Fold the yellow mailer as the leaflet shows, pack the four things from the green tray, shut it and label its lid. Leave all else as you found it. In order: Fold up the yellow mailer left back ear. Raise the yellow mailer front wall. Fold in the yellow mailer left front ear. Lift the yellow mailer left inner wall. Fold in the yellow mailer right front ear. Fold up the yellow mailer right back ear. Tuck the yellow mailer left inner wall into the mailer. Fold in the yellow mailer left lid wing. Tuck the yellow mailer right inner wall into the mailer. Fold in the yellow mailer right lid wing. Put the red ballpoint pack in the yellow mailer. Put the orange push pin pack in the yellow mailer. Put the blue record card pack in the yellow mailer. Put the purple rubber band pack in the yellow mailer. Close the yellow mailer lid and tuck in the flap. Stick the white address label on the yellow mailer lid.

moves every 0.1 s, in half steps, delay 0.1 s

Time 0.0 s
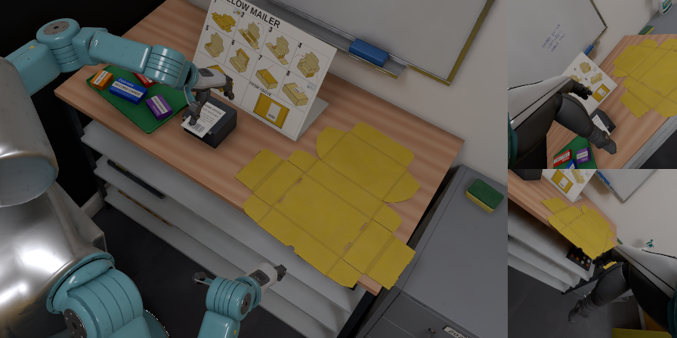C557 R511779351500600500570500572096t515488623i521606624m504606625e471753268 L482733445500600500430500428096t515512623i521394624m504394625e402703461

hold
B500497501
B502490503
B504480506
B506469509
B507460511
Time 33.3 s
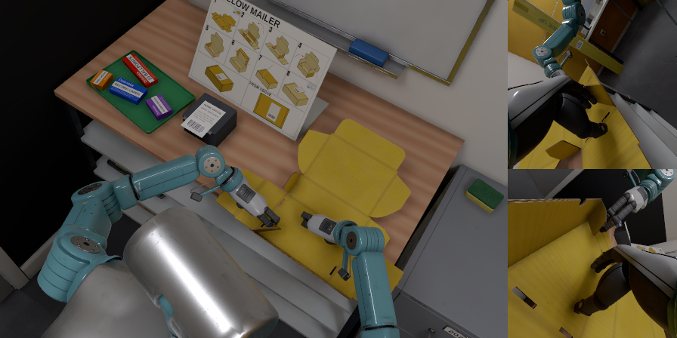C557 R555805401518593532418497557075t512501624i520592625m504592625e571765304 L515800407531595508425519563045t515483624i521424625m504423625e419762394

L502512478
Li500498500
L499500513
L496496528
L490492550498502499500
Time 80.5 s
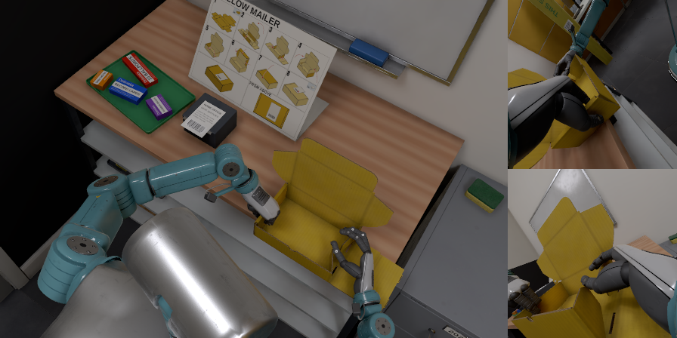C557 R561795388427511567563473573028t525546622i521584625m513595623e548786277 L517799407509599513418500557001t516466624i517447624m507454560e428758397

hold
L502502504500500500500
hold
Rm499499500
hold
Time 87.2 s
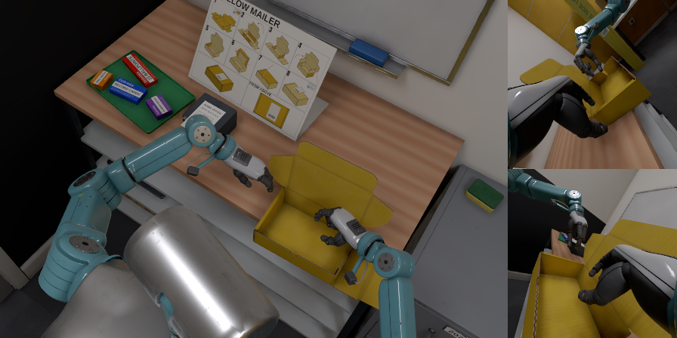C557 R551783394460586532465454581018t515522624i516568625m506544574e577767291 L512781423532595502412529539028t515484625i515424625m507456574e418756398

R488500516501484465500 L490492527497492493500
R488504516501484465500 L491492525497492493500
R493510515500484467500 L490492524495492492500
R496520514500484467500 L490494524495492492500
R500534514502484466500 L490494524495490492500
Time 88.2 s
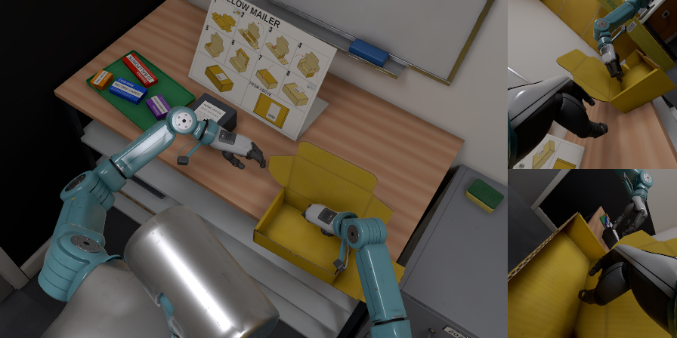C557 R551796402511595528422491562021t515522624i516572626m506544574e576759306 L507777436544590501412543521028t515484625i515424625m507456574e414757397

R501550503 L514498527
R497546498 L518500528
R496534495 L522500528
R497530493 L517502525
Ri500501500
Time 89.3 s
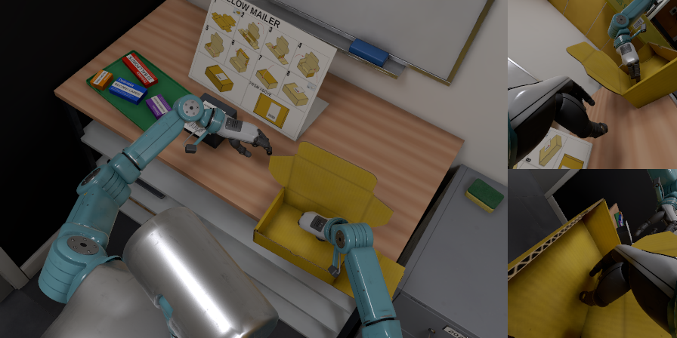C557 R551805403521593531419499558022t512520624i514572625m506544574e573761306 L512776445546589501413545519028t515484625i515424625m507456574e423754400

Rt504509499i502493499m500500497
Rt504515498i503487498
Rt504517497i503484497m500500497 L503500502
Ri502486497m500500497
Rt503503500i502494500m500500497 L505500496500498500500
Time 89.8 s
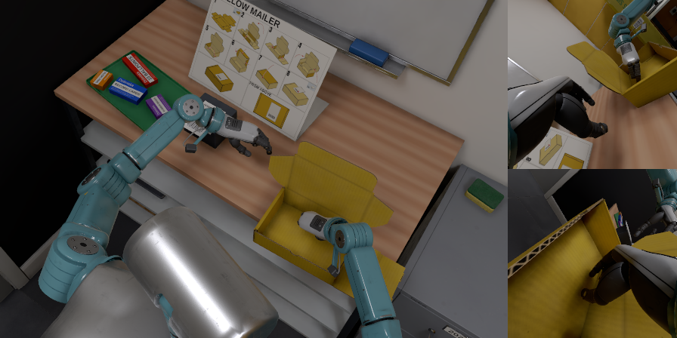C557 R550805403521593532419498558012t513529623i515569624m506544571e573761306 L512777445546589500413545519028t515484625i515424625m507456574e424754400

Rt501495501i501498500m500500497 L518502464502492501500
Rt501492502i501500501m500500497 L526502432503488499500e456524480
Rt501491502i501501501m500500497 L515502422508490498500
Rm500500499 L502502428513494499500
Rt502492502i501502501m500500501 L509502433518498497500
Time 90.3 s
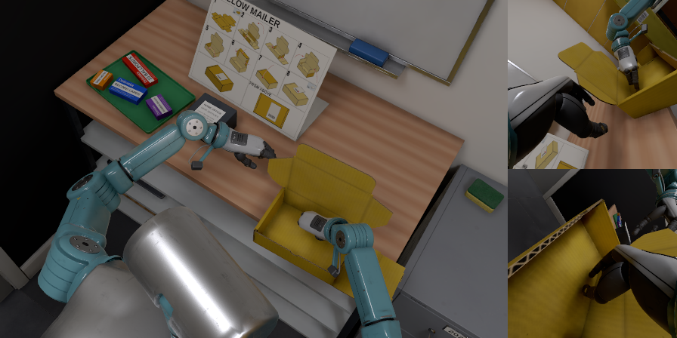C557 R550805403520593532419497558008t514532622i515568625m507544566e573762306 L515777434546589507412545514028t515484625i515424625m507456574e416758397

Rm500500503 L526500439523500498500
Rt502492502m500500503 L546500453524500499500
Rm500500503 L560500469523498498500i501498500
Ri501503501m500500503 L568502489520500498500
R505526492494500499500t502492502 L567502509519500500500i501495501
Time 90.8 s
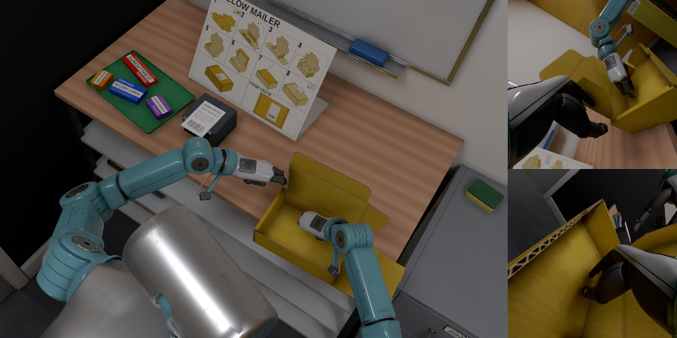C557 R550805403520593532419497558010t514531623i515568625m507543570e573762306 L524776420548584526412543521027t515484625i515427625m507456574e417763393

L556500521514498500500i500494501
Rm500500501 L541500521510498499500i500494501
L524502515i499494500
hold
Rm499500501
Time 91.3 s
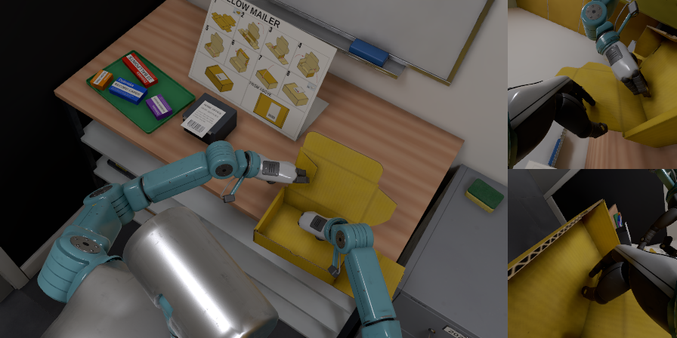C557 R550805403520593532419498558011t513530623i515569625m507543571e573762306 L535776424548581534412541525028t515484625i516424626m507456574e426763394

hold
Li499495500
L501502503
L494502499499500502500i498495500
L483502494494500501500
L455502489487502501500i499498500
L429504489482502503500
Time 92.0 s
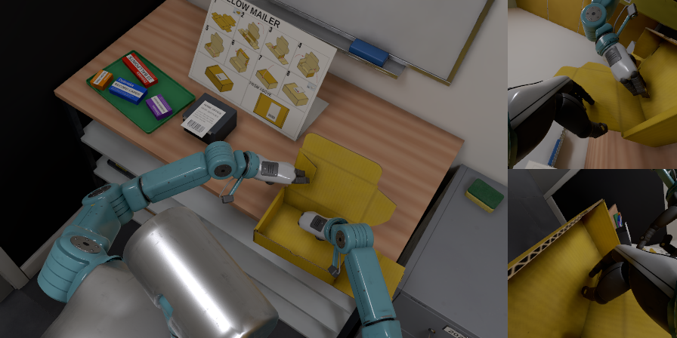C557 R550805403520593532419498558011t513530623i515569625m506543572e573762306 L533776423548581533412541525030t515484625i515420625m507456574e424763394

L419504506477502502500i500501500
L426502524478502501500i500502500
L453502522486500500500i501503500
L484502511494500501500i501503500
L499502502
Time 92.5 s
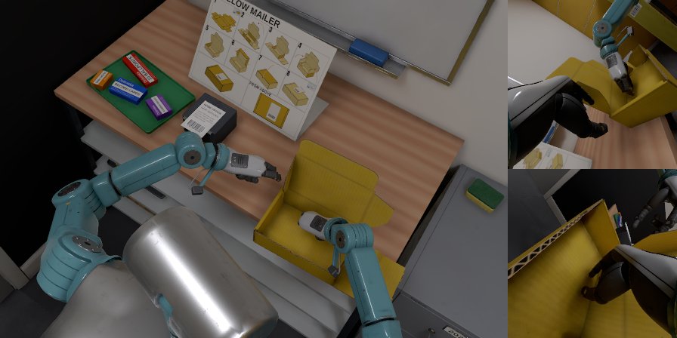C557 R550805403520593532419498558011t513530623i515569625m506543572e573762306 L516776424548586519412544519030t515484625i515421625m507456574e409760393

hold
hold
hold
hold
R509522501
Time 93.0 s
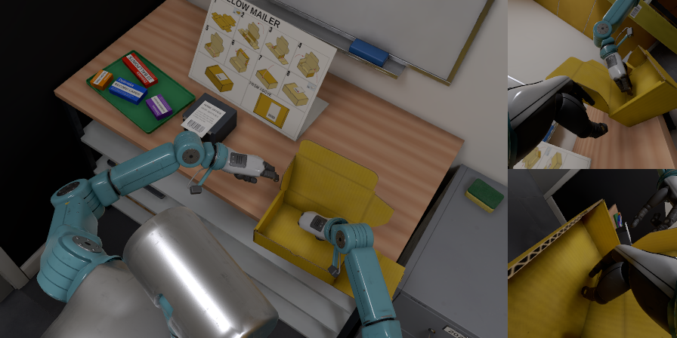C557 R550805403520593532419498558011t513530623i515569625m506543572e573762306 L515776424547586519412544519029t515484625i515423625m507456574e409760394

R512516507
R517516515
R518516521496500500500
R517518522
R514518523
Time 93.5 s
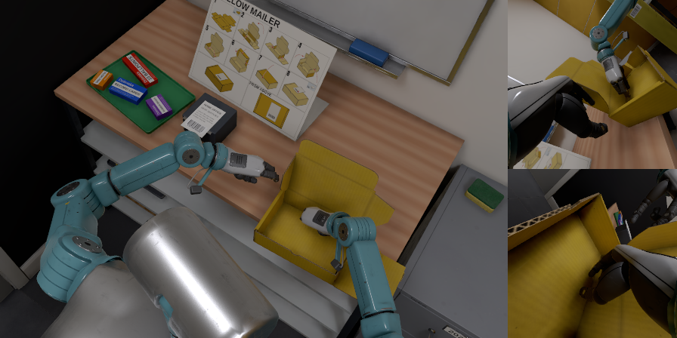C557 R552805406520593530418499558015t516526624i516569625m506543572e572760310 L515776424547586519412544519029t515484625i515423625m507456574e409760394

R514518523
R516518524
R516518524
R514518523
hold
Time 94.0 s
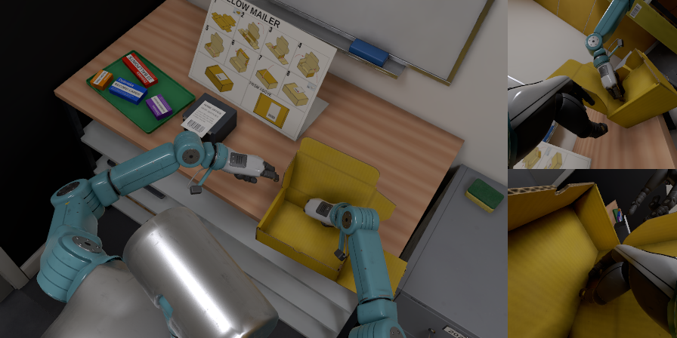C557 R555805413520593530418499557017t515524624i516569625m506543572e568756317 L515776424547586519412544519029t515484625i515423625m507456574e409760394

R507518504
hold
hold
R500478486t500498500i499503500 L482504468t500506500i500494500
R492440467t500497500i499504500m500501501 L468504435501502503500t500511500i500489500
R489424441t500497500i499504500m500501502 L485502429505506508500t500514500i500487500
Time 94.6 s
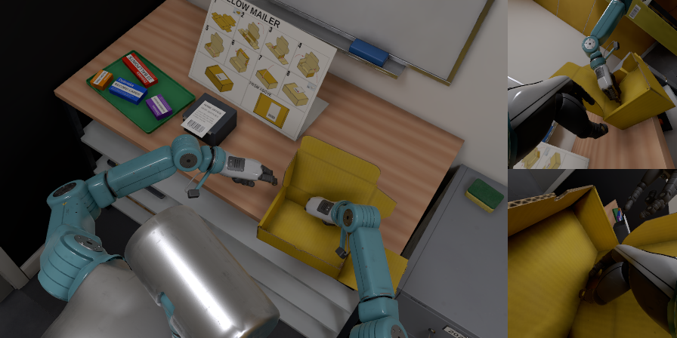C557 R555802412521593529418500558019t515523624i515571625m506543572e570756316 L513777419547586519412543519033t515487625i515419625m507456574e406760393

R496438420t500497500i500503500 L515504441509512515500
R502450409e556498426 L539510453511516524500
R505452409 L546510460515516526500
R524464416504500500500 L548508461516516527500
R550478423507500500500 L548510461515518526500
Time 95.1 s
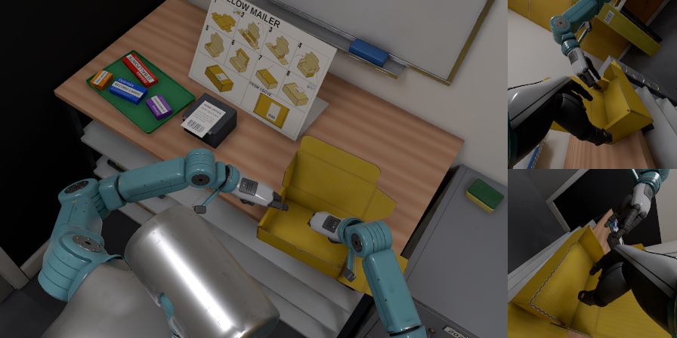C557 R555786390521593530418500558024t515519624i515574625m506544574e583755299 L519779405534591523409525533051t515499625i515409625m507456574e412760394

R571488429510498499500 L550510461515518526500
R577494430513498499500 L548514464515516526500
R580494432514500497500 L548528483510512518500
R579498434514500497500 L549546505505508510500
R567514438518500497500 L549560524
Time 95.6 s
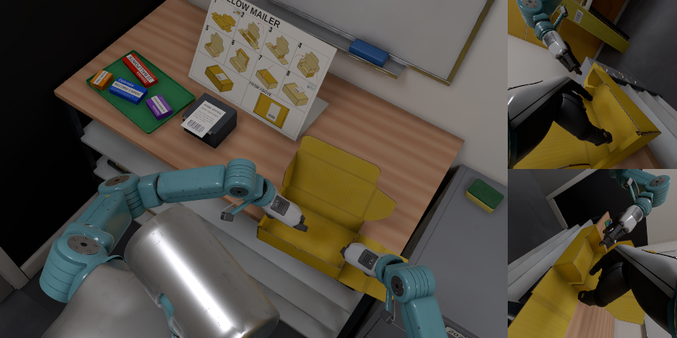C557 R574782371523588541418494557024t515519624i515574625m506544574e593752273 L532784398518593531412501548051t515499625i515409625m507456574e433758398

R552532443524498496500 L548570532502502501500
R539550449530498493500 L543572534
R530560453535500493500 L534568528
R527566453536500494500 L519558514
R530566453536500492500 L505548503
